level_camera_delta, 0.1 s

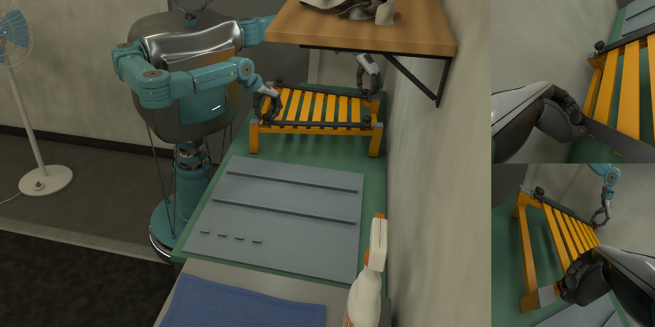R 65 701 1310, 0 100 -1, 89 1 45, 29, tips 15 25 124, 24 69 125, 5 69 125. L 452 701 1507, 0 100 1, -62 -1 78, 32, tips 15 -24 125, 24 -70 125, 5 -70 125. Base. Camera 852, 0 57 82, 100 1 0

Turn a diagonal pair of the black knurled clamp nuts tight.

R501500500501457500501t500501500i499500500m501500500 L501500499499457500499t500498500i500499501m502499501 B500500500
